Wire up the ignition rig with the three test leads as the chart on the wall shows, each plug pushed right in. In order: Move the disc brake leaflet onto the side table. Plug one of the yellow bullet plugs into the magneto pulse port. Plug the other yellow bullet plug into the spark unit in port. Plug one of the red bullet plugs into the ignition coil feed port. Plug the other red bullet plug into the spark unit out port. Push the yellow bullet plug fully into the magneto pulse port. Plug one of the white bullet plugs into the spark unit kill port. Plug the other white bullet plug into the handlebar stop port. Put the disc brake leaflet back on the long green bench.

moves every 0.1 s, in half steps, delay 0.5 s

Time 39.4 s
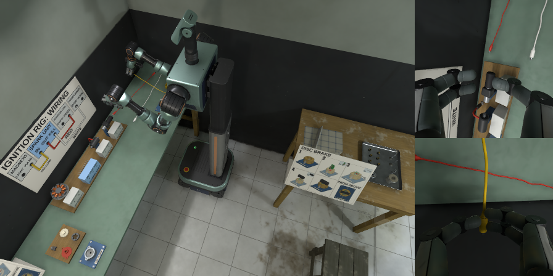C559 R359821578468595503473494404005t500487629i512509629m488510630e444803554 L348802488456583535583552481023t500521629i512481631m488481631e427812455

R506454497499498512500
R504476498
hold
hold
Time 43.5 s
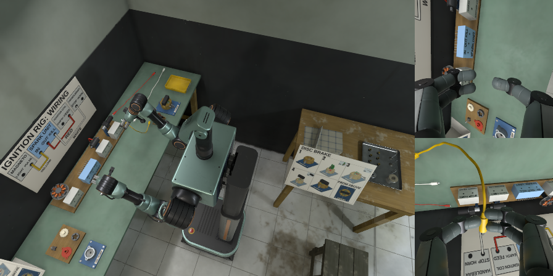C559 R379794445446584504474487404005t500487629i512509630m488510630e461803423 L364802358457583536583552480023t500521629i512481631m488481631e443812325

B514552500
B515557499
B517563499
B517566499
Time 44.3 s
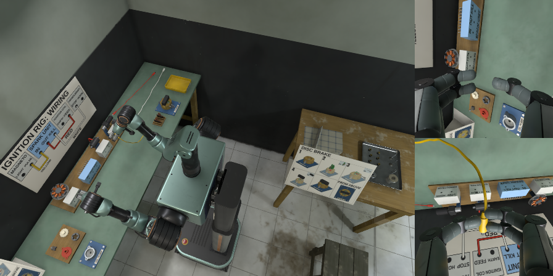C559 R363794422446584503474487404005t500487629i512509630m488510630e443803397 L348802335457583536583552480023t500521629i512481631m488481631e425812298

B515556500
B513550500
B511541500
B509532500
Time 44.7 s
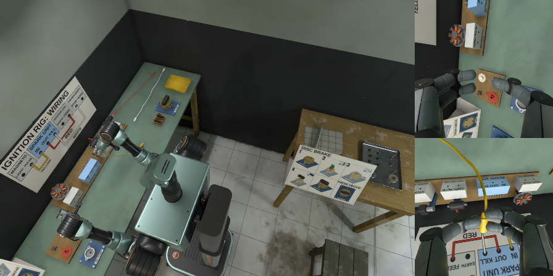C559 R347794397446584503474487404005t500487629i512509630m488510630e427803373 L332802311457583536583552480023t500521629i512481631m488481631e408812274

B506523500
B503512500
hold
hold
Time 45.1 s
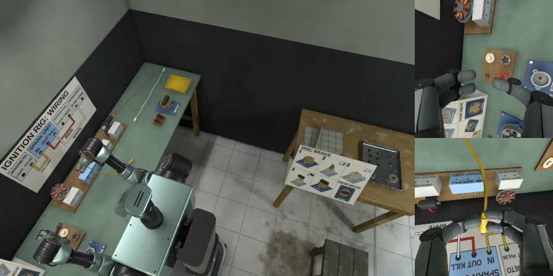C559 R334794377446584504474488404005t500487629i512509630m488510630e415803354 L319803290457583536583552480023t500521629i512481631m488481631e396812255

hold
hold
hold
hold
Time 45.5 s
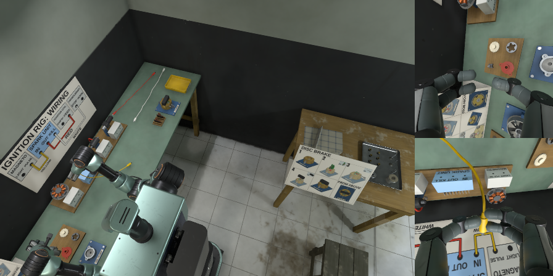C559 R329794370446584504474488404005t500487629i512509630m488510630e411803349 L314803283457583536583552480023t500521629i512481631m488481631e392812250

hold
hold
R504500500
R500510496498498496500
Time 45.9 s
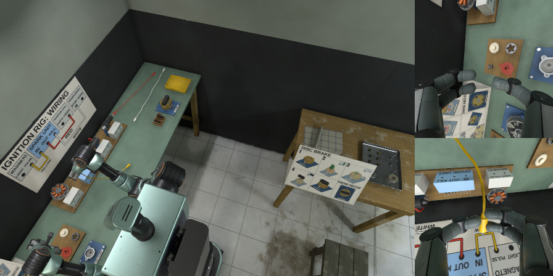C559 R329794371446584503474487404005t500487629i512509630m488510630e411803349 L314802285457583536583552480023t500521629i512481631m488481631e392812250

R499524490497498492500
R496548481491496485500
R493572473488494479500
R489594467485492472500
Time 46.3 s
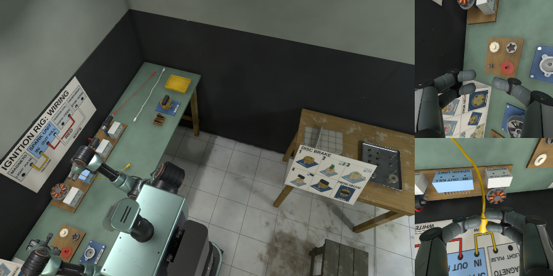C559 R329794371446584503474487404005t500487629i512509630m488510630e411803349 L314802284457583536583552480023t500521629i512481631m488481631e392812250

R490606463483490468500
R490612463483490468500
R487606465485490470500
R487600469486492475500
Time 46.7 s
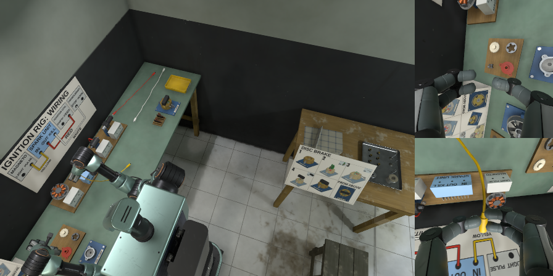C559 R328804368455589497475485404005t500487629i512509630m488510630e411803348 L314802284457583536583552480023t500521629i512481631m488481631e392812250

R487590473490494483500
R486576480495496489500
R487558487498498496500
R491536491
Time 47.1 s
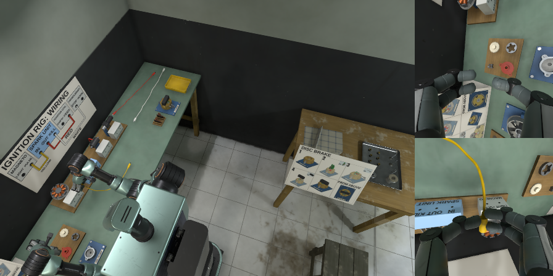C559 R326825361474596485477480405005t500487629i512509630m488510630e409802347 L314802284457583536583552480023t500521629i512481631m488481631e392812250

R495522493
hold
hold
R502498500
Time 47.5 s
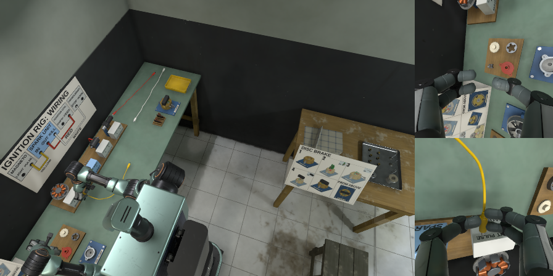C559 R323845355488597479479476405005t500487629i512509630m488510630e406799347 L314802284457583536583552480023t500521629i512481631m488481631e392812250

hold
hold
R496498502
R490498503500500502500
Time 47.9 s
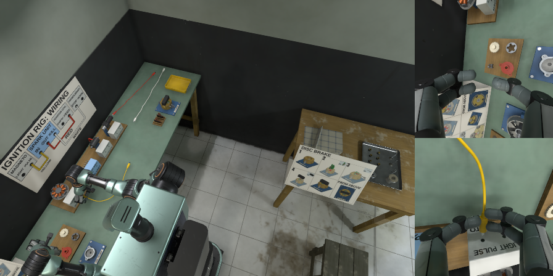C559 R322848354487597479479476405005t500487629i512509630m488510630e406799347 L314802284457583536583552480023t500521629i512481631m488481631e392812250

R487498505
R487498505
R487496505
R490498503
R487498505
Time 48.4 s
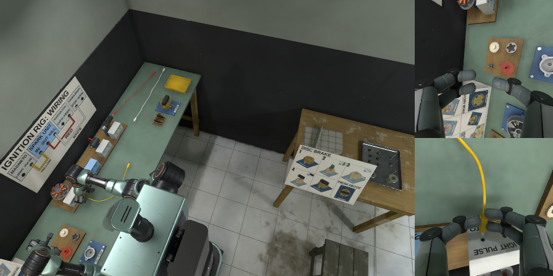C559 R320848355487597479479476405005t500487629i512509630m488510630e405798347 L314802284457583536583552480023t500521629i512481631m488481631e392812250

R485496507
R481496508
R477494510
R477494510
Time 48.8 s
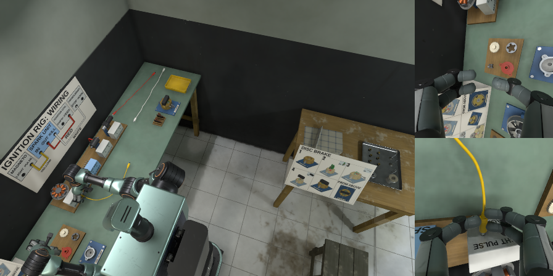C559 R318848356487597478479476405005t500488629i512509630m488510630e403796349 L314802284457583536583552480023t500521629i512481631m488481631e392812250

hold
R487494507
R498496502
R504496500
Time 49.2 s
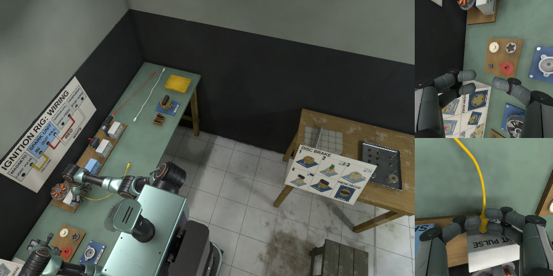C559 R316848356487597478479476405005t500488629i512509630m488510630e401793350 L315802284457583536583552480023t500521629i512481631m488481631e392812250

R508498499
R508498497
R508498497
hold
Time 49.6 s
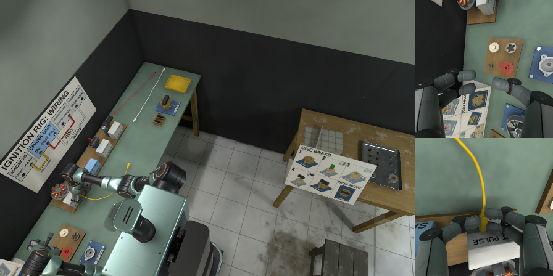C559 R316848356486597478479476405005t500487629i512509630m488510630e401793350 L314802284457583536583552480023t500521629i512481631m488481631e392812250

hold
R504498498
R500498500
R494498501
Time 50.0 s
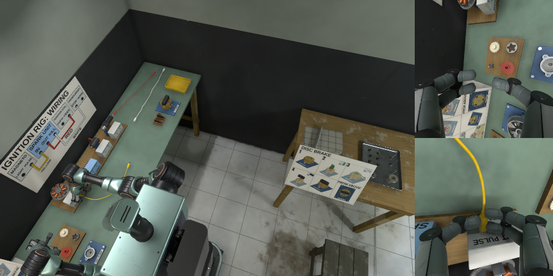C559 R316848356486597479479476405005t500487629i512509630m488510630e402795349 L314803284457583536583552480023t500521629i512481631m488481631e392812250

R490498503
R485496507
R481496508
R481496508
R483496506
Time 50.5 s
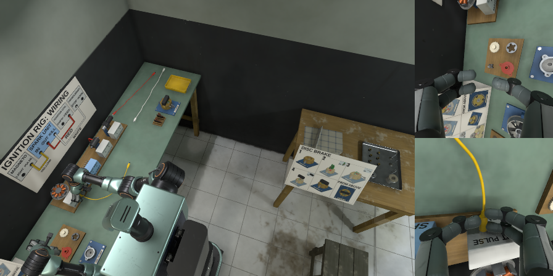C559 R316848356487597478479476405005t500487629i512509630m488510630e401794349 L314802284457583536583552480023t500521629i512481631m488481631e392812250

hold
hold
hold
R485496507
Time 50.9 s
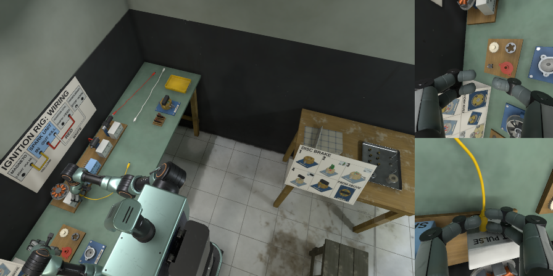C559 R315848356488597478479476405005t500487629i512509630m488510630e399792351 L315802284457583536583552480023t500521629i512481631m488481631e392812250

R487496505
hold
hold
hold
R494496503
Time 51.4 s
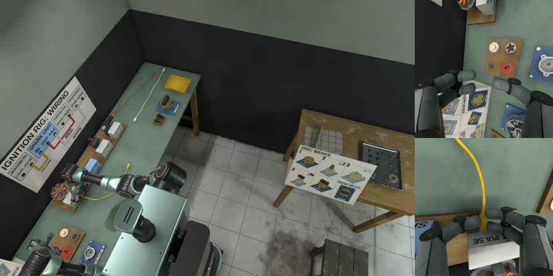C559 R315848356487597478479476405005t500487629i512509630m488510630e399792350 L315802284457583536583552480023t500521629i512481631m488481631e392812250

R498496502
R504498498
R508498497
R508498497
R508498497500500500500
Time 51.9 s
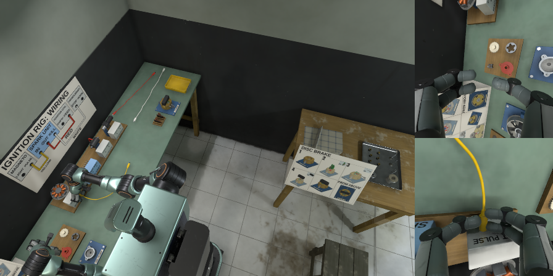C559 R315848356487597478479476405005t500487629i512509630m488510630e400793350 L315802284457583536583552480023t500521629i512481631m488481631e392812250

hold
hold
R506498499t500508495i500494497m500492496
R504498498t500503499i500498499m500497499
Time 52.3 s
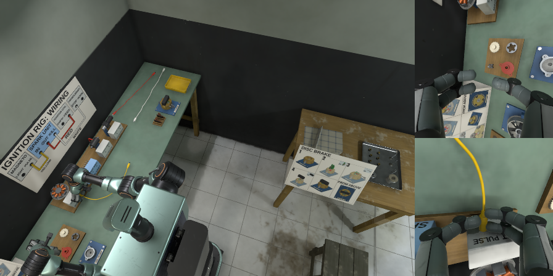C559 R316848356486597479479476405005t500487629i512509630m488510630e402795349 L314803284457583536583552480023t500521629i512481631m488481631e392812250

Rt500499500i500501500m500501500
R502500500t500498500i500502500m500502500
Rt500496500i500504500m500503500
Rt500495500i500505500m500504500
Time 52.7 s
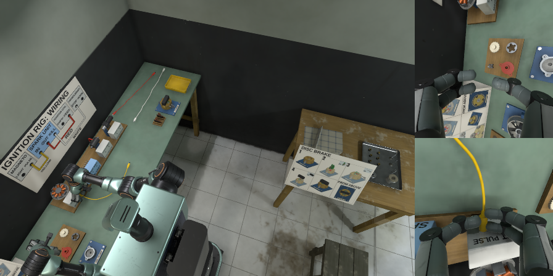C559 R316848356486597479479476405005t500487629i512509630m488510630e402795349 L314803284457583536583552480023t500521629i512481631m488481631e392812250

R504494498t500493500i500508501m500509500
R508486501t500496500m500507500
R514470503
R521456508500502500500
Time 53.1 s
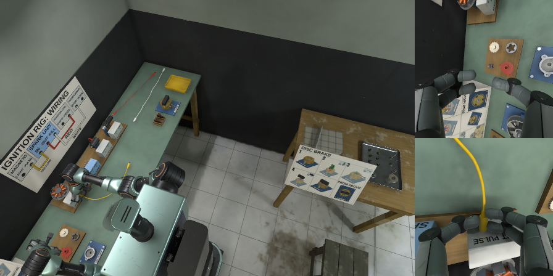C559 R316848356486597479479476405009t500485629i512511630m488512631e401794349 L314802284457583536583552480023t500521629i512481631m488481631e392812250

R534452518500512500500i500501500
R549456533500526498500i500501500
R567470551500544496500
R582480567502560496500
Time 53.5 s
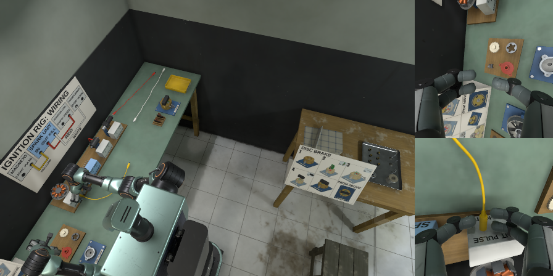C559 R317845357486597479479476405022t500479629i512518630m488519631e402796349 L314802284457583536583552480023t500521629i512481631m488481631e392812250

R593488576503570494500
R595490578501572494500
R593494578501572494500
R591498575503572492500
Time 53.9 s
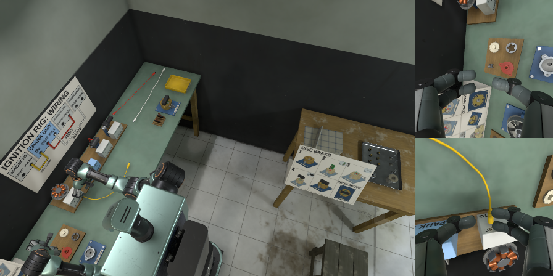C559 R326837363483597482462477410023t500479629i512519631m488520631e409801351 L314802284457583536583552480023t500521629i512481631m488481631e392812250

R579506572501566490500
R569516569499558488500
R562530567498552484500
R556538564498546482500
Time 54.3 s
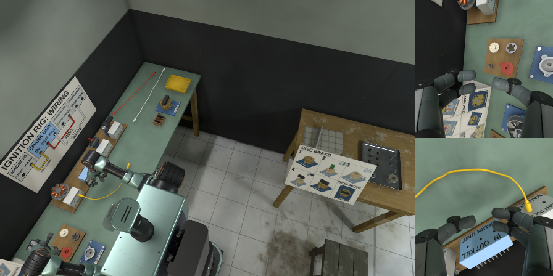C559 R345835380480598493422480441023t500479629i512519631m488520631e426810360 L314802284457583536583552480023t500521629i512481631m488481631e392812250

R550540561498542484500
R545536555497538486500
R536528542497530488500
R523518526499520492500
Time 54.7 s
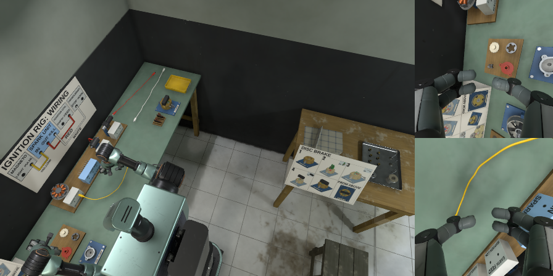C559 R360839395487599500403487479023t500479629i512519631m488520631e438811372 L314802284457583536583552480023t500521629i512481631m488481631e392812250

R511506511500510496500
hold
hold
hold
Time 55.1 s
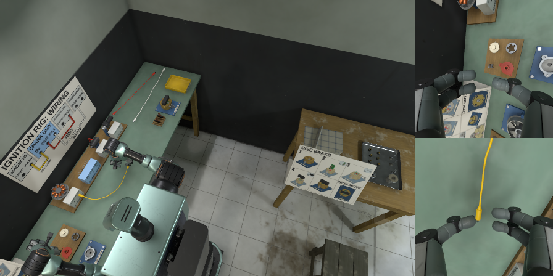C559 R370847406498600500400498507023t500479629i512519631m488520631e443808380 L314802284457583536583552480023t500521629i512481631m488481631e392812250

R502498498
hold
R502504498
R500514496
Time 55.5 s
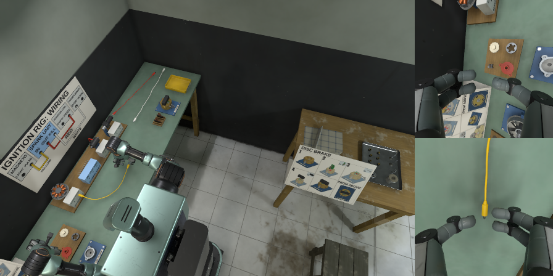C559 R371848408500600500401500511023t500479629i512519631m488520631e444808381 L314802284457583536583552480023t500521629i512481631m488481631e392812250

R498528496
R496540496
R498542496
R500538498
R500526498
R502514498
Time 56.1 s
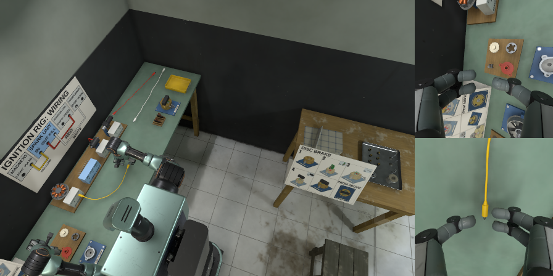C559 R371850408500600500401500511023t500479629i512519631m488520631e444808380 L314802284457583536583552480023t500521629i512481631m488481631e392812250

R502504498
hold
hold
Rt500505500i500495500m500495500
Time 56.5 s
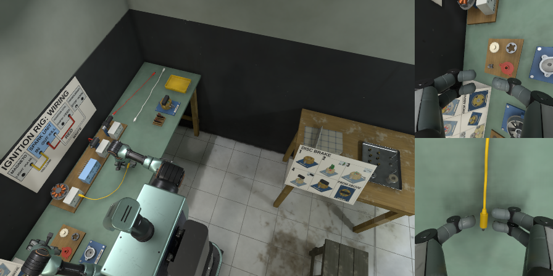C559 R370859408500600500401500511023t500479629i512519631m488520631e444810377 L314802284457583536583552480023t500521629i512481631m488481631e392812250

hold
hold
Rt500503500i500495500m500495500
Ri500495500m500495500
Rt500503500
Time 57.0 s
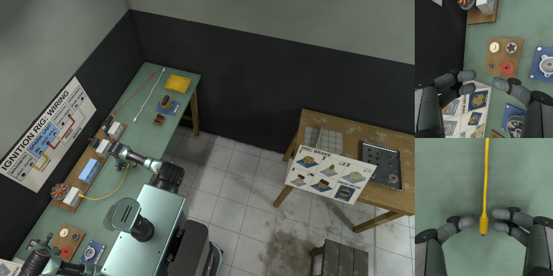C559 R370860408500600500401500511023t500479629i512519630m488520630e444810377 L314802284457583536583552480023t500521629i512481631m488481631e392812250

Rt500503500i500495500m500495500
Rt500499500i500498500m500501500
Rt500503498i500497499m500497499
Rt500508495i500493496m500493496
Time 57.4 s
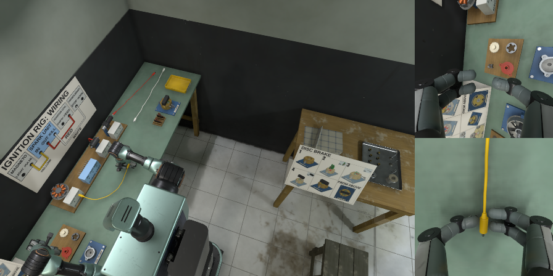C559 R370860407500600500401500511012t500485629i512513630m488514630e444810377 L314802284457583536583552480023t500521629i512481631m488481631e392812250

Rt500512493i500491495m500490495
hold
hold
hold
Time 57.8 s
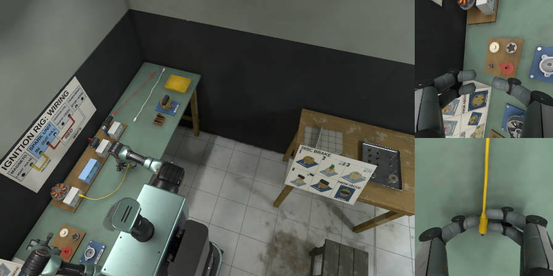C559 R370860407500600500401500511009t500485630i512510631m488512631e444810377 L314802284457583536583552480023t500521629i512481631m488481631e392812250

Ri500491495
Rm500490495
hold
hold
R500494498
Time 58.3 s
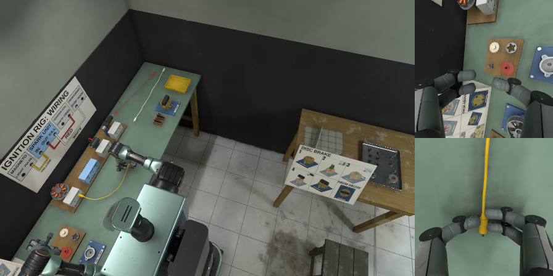C559 R371860408500600500401500511006t500487628i512509630m488510630e444810377 L314802284457583536583552480023t500521629i512481631m488481631e392812250

R500490498500498500500
R495474493500490502500
R485454486502476504500
R473434473503458506500
R458424460503440510500
R447426450503426510500
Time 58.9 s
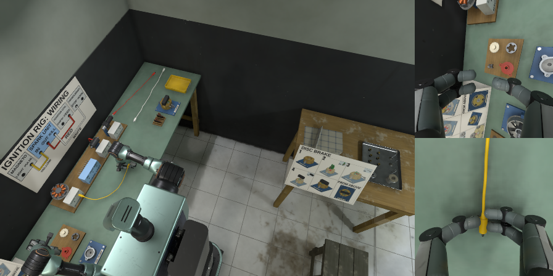C559 R370859407500600500401500511006t500487628i512509630m488510630e444810377 L314802284457583536583552480023t500521629i512481631m488481631e392812250

R439438444503422512500
R436452439503422512500
R432460435503420512500
R434464437503422510500
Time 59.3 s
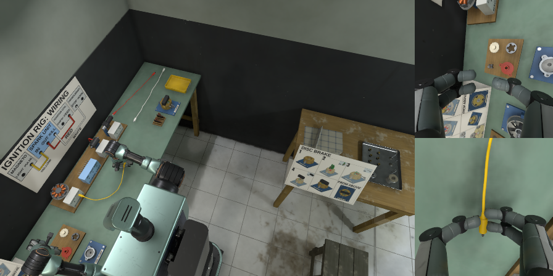C559 R363845401494600501403494475006t500487628i512509630m488510630e440809376 L314802284457583536583552480023t500521629i512481631m488481631e392812250

R436464439503424512500
R445470450503436510500
R461478464501454508500
R480486478502474504500
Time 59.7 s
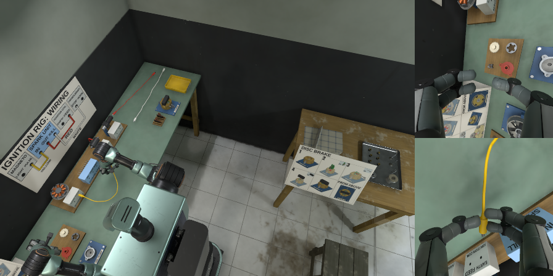C559 R349836389486599497433488427006t500487628i512509630m488510630e428809367 L314802284457583536583552480023t500521629i512481631m488481631e392812250

R495494491500490502500
hold
R502498500
hold
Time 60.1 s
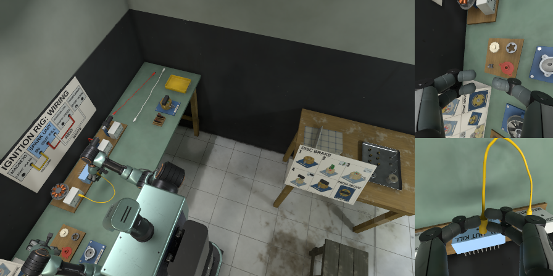C559 R338831380482598492468486406006t500487628i512509630m488510630e418806360 L314802284457583536583552480023t500521629i512481631m488481631e392812250

R498504500500498500500
R494514501498496496500
R488530503495494491500
R479546504493492487500
